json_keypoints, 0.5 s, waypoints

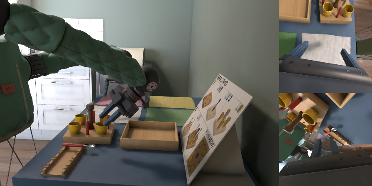R 666 -196 119, -70 -9 -71, 62 -57 -54, 27. L 592 182 119, -2 -57 -82, -100 4 0, 109. Base. Camera 976 -1058 419, -21 95 -22, 98 21 2
{"right": {"points": [750.1, -185.3, 204.2, 651.6, -183.0, 131.7, 680.6, -209.9, 106.6]}, "left": {"points": [594.1, 251.3, 216.7, 527.3, 184.7, 118.5, 656.2, 180.0, 118.7]}, "base": [0.0, 0.0, 0.000]}

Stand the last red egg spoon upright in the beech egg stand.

{"right": {"points": [717.9, -207.3, 177.2, 626.5, -195.3, 96.8, 640.5, -239.2, 88.0]}, "left": {"points": [594.0, 251.2, 217.0, 527.2, 184.7, 118.6, 656.1, 180.0, 118.8]}}
